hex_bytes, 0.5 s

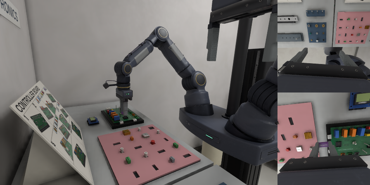R -76 262 725, 0 100 0, -45 0 90, 31. L 198 -11 310, 0 100 0, -35 0 94, 110. Base. Camera 347, 0 21 98, 100 -1 0

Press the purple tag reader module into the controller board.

677DE3814800800800FF38008057FF800800800000800800800
